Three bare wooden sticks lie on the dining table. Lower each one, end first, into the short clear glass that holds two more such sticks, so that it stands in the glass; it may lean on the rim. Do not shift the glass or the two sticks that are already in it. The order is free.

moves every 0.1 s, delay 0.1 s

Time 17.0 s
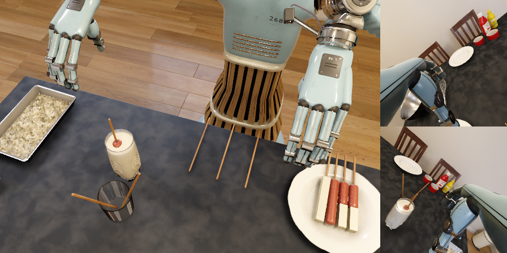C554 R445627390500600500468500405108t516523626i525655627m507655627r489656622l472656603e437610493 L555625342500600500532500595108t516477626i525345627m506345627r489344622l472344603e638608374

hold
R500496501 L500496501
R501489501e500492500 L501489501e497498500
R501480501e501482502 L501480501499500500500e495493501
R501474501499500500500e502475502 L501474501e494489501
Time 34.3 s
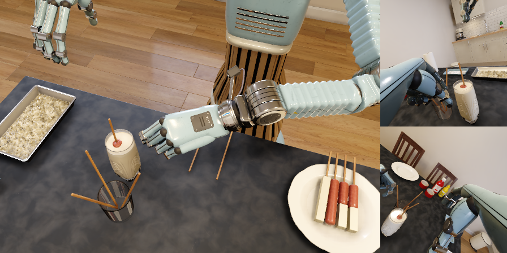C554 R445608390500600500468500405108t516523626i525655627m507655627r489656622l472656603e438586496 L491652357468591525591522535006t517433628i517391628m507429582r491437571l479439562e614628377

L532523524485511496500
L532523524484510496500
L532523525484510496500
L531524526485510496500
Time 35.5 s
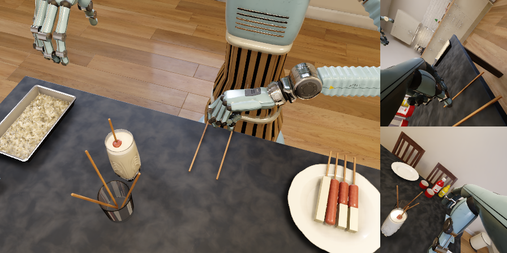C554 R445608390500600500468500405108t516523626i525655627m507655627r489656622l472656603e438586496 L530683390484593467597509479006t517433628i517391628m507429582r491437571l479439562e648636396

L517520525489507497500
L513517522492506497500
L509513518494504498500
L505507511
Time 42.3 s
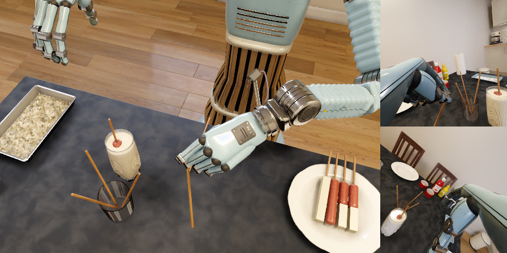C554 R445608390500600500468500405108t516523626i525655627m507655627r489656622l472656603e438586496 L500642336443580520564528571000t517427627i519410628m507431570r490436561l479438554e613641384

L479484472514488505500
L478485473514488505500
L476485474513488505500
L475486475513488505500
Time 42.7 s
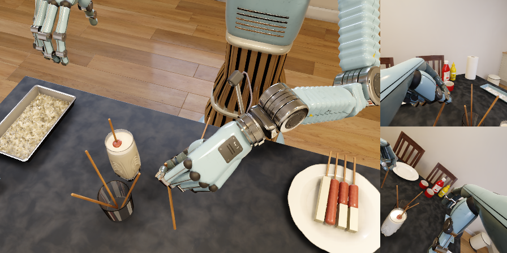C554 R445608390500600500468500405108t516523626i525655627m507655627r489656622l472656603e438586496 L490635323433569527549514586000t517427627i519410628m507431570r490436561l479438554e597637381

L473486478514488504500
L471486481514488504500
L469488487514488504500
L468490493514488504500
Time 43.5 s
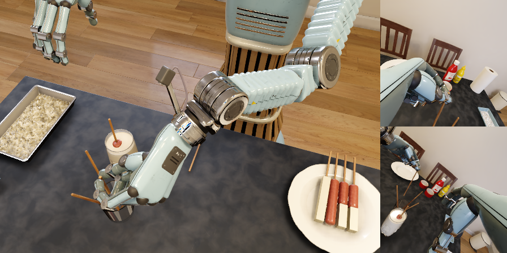C554 R445608390500600500468500405108t516523626i525655627m507655627r489656622l472656603e438586496 L464625315416548527520481596000t517427627i519410628m507431570r490436561l479438554e567621383

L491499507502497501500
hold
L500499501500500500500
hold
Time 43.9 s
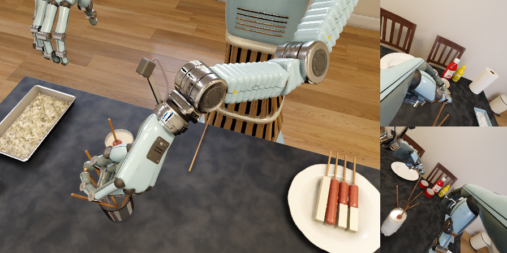C554 R445608390500600500468500405108t516523626i525655627m507655627r489656622l472656603e438586496 L461625317415546525517478596000t517427627i519410628m507431570r490436561l479438554e564621385

L500501501
L500508500500500498500
L500516499500500496500
L500522499500500495500e499500500
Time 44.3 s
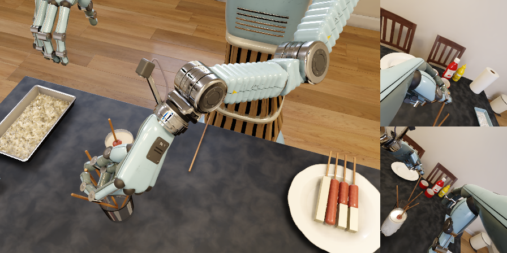C554 R445608390500600500468500405108t516523626i525655627m507655627r489656622l472656603e438586496 L461627317416548525516478596000t517427627i519410628m507431570r490436561l479438554e564621385

L500526500500500496500
L500526499501500497500
L500525500
L501523500
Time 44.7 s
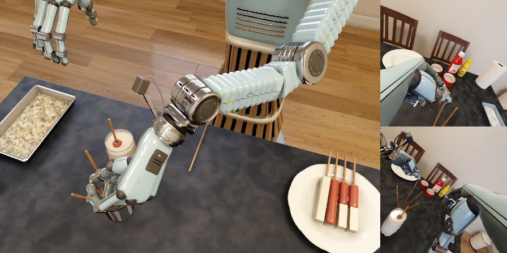C554 R445608390500600500468500405108t516523626i525655627m507655627r489656622l472656603e438586496 L460639317419552526515476596000t517427627i519410628m507431570r490436561l479438554e563623386

L501521500
L500517500
L500515501
L501512501
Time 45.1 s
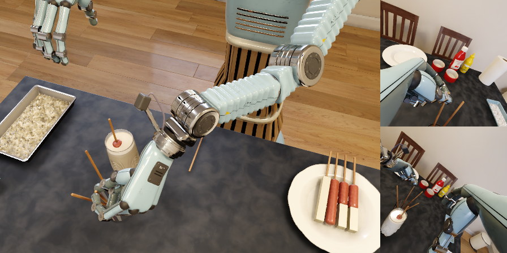C554 R445608390500600500468500405108t516523626i525655627m507655627r489656622l472656603e438586496 L460647317419552526515476596000t517427627i519410628m507431570r490436560l479438554e563626388

L501509500
L501507500
L500505500
hold
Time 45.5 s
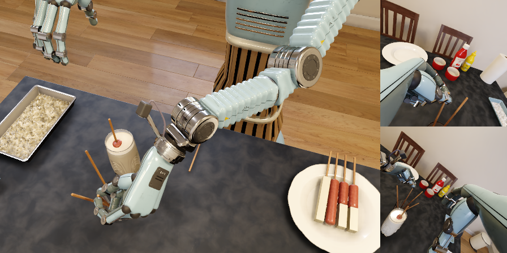C554 R445608390500600500468500405108t516523626i525655627m507655627r489656622l472656603e438586496 L460651317419552526515476596000t517427627i519410628m507431570r490436561l479438554e563627388

L501500500
hold
hold
Lt500497499i500503499
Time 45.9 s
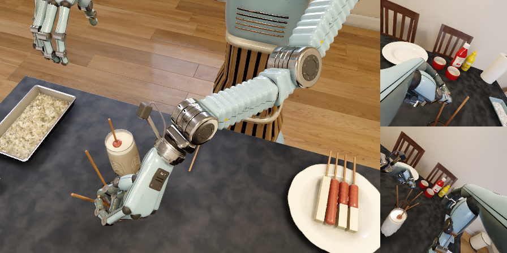C554 R445608390500600500468500405108t516523626i525655627m507655627r489656622l472656603e438586496 L461652317419552526515476596000t517427627i519410628m507431570r490436560l479438554e563628388

Lt500499500i500501500
Lt500501500i500499500
Lt500504500i500497500
Lt500504502i499495500
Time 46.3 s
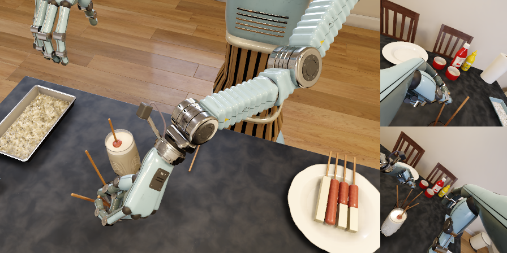C554 R445608390500600500468500405108t516523626i525655627m507655627r489656622l472656603e438586496 L461652317419552526515476596000t517429627i519409628m507431570r490436560l479438554e563628388

Lt500513500i498480499m500501505r500502504l501501503
Lt500504499i498484499m500500507r500501506l501501505
Lt500497497m500499505r500500505l500500504
Lt498490499r500499505l500499503
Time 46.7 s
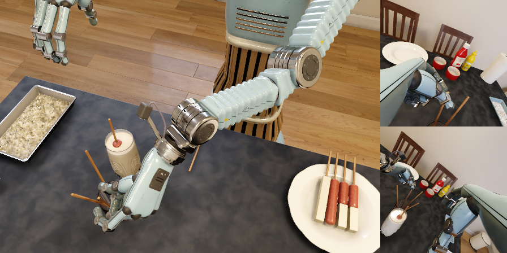C554 R445608390500600500468500405108t516523626i525655627m507655627r489656622l472656603e438586496 L461652317419552526515476596011t518438628i516391627m507429573r491437566l479439558e563628388

Lm500502507r500500503l501500502
Lm500502508r500500503l501500502
Lr500500503l501500502
Lm501501505
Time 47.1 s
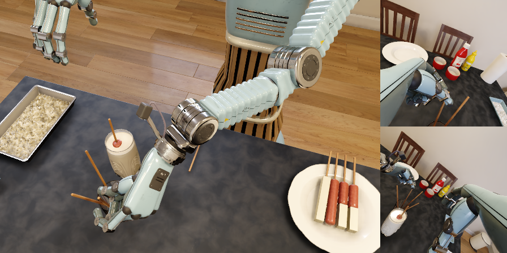C554 R445608390500600500468500405108t516523626i525655627m507655627r489656622l472656603e438586496 L461652317419552526515476596004t518431628i516391627m506431579r491437571l479439561e563628388

Ll501500501
Lm501500502l501501501
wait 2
L505495498
L511491496
L518487494
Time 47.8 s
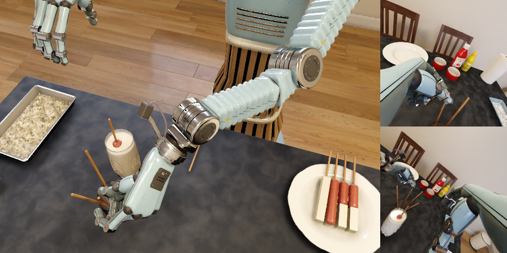C554 R445608390500600500468500405108t516523626i525655627m507655627r489656622l472656603e438586496 L463650316419552526515476596003t518430628i516391627m507431579r491437571l479439562e565628387

L523483494499500500500
L529481495498502499500
L534480498496505498500e536506485
L535486506492508497500e542508486
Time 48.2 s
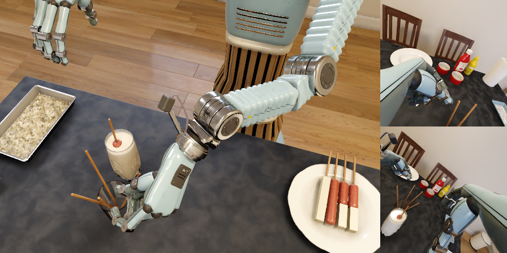C554 R445608390500600500468500405108t516523626i525655627m507655627r489656622l472656603e438586496 L475642314420554526517479596003t518430628i516391627m507431579r491437571l479439562e577632383

L532493514489511495500
L526500520487513495500
L522505523487513495500
L518508525488513495500
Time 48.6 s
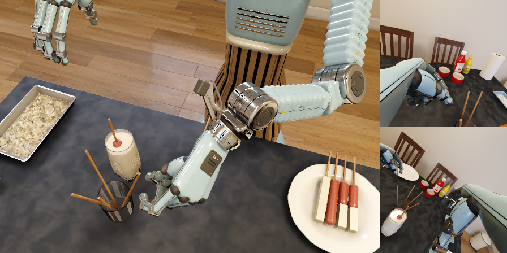C554 R445608390500600500468500405108t516523626i525655627m507655627r489656622l472656603e438586496 L487642322429565527532495595003t518430628i516391627m507431579r491437571l479439562e593638382

L516510526488513494500
L514511527487513494500
L513512528487514495500
L512513528488514495500
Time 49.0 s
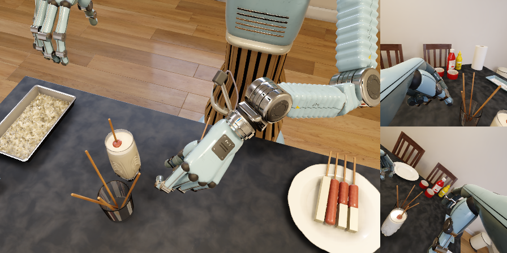C554 R445608390500600500468500405108t516523626i525655627m507655627r489656622l472656603e438586496 L494647334441576525549509587003t518430628i516391627m507431579r491437571l479439562e605642384

L512514527488513494500
L511514528487513494500
L510514528487513495500
L510514528488513495500e521498501
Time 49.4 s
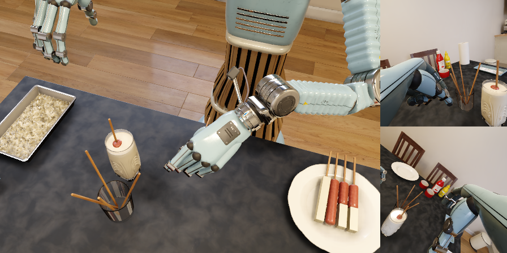C554 R445608390500600500468500405108t516523626i525655627m507655627r489656622l472656603e438586496 L499654346453586520565519573003t518430628i516391627m507431579r491437571l479439562e615644386

L509515528488512495500e520497501
L509515528488512494500e518497502
L509515528488513494500
L509515528488513495500
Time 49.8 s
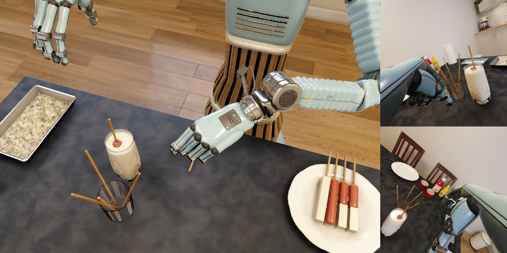C554 R445608390500600500468500405108t516523626i525655627m507655627r489656622l472656603e438586496 L503661358464593510579525555003t518430628i516391627m507431579r491437571l479439562e623643388

L509516528487512495500
L508516528487512494500
L508516528488513494500
L508516528488513495500
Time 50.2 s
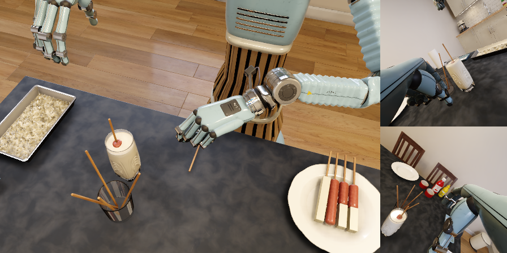C554 R445608390500600500468500405108t516523626i525655627m507655627r489656622l472656603e438586496 L506668370473596498590526534003t518430628i516391627m507431579r491437571l479439562e628642389

L509517529488512495500
L508517529488512494500
L508517529488512494500
L508517528487512494500
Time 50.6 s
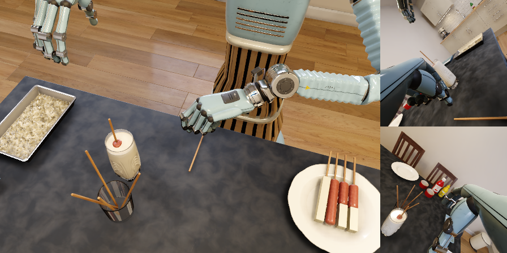C554 R445608390500600500468500405108t516523626i525655627m507655627r489656622l472656603e438586496 L510675382479596484597523512003t518430628i516391627m507431579r491437571l479439562e631642390

L509517528487512494500
L509517528488513494500
L508517528488513495500
L508517528488512495500
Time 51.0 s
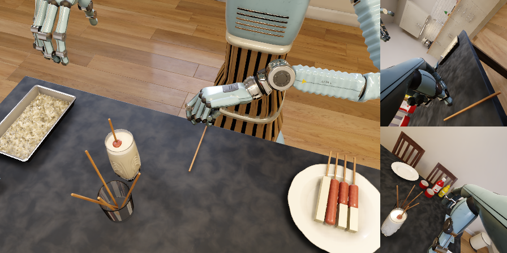C554 R445608390500600500468500405108t516523626i525655627m507655627r489656622l472656603e438586496 L513683393483593468598514490003t518430628i516391627m507431579r491437571l479439562e632643391

L508517528488511495500
L508516525489510495500
L507514522491509495500
L507513520493508496500
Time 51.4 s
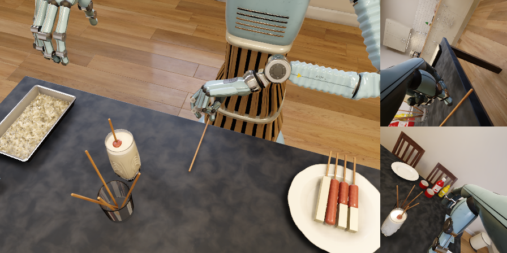C554 R445608390500600500468500405108t516523626i525655627m507655627r489656622l472656603e438586496 L516689404485588455596504474003t518430628i516391627m507431579r491437571l479439562e631645393

L506511517495506498500
L504506510498503499500
hold
L500500500
